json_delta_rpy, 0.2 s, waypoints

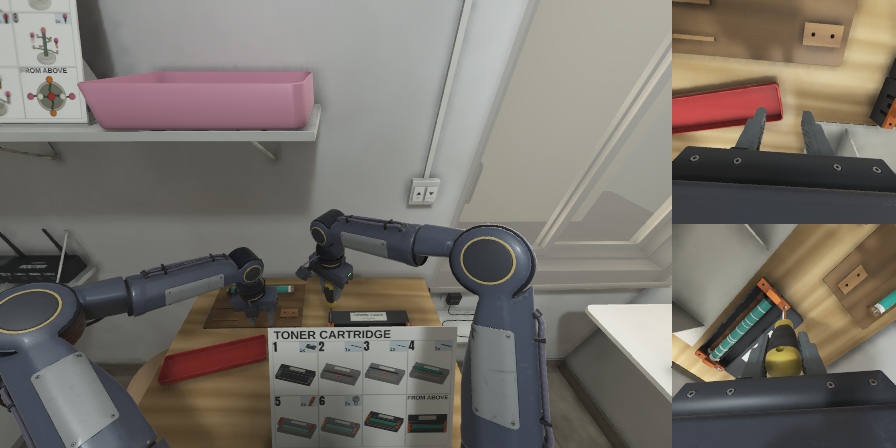R 492 13 216, 0 0 -100, 62 78 0, 32. L 464 213 128, 0 0 -100, 1 -100 0, 42. Base. Camera 61 1 764, 81 0 -59, 0 -100 0

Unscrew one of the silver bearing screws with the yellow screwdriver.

{"right": {"position": {"x": -0.9, "y": -0.2, "z": 1.3}, "rotation": {"roll": -0.1, "pitch": 0.0, "yaw": -29.0}, "grip": 0.00}, "left": {"position": {"x": 0.0, "y": 0.1, "z": -0.1}}}
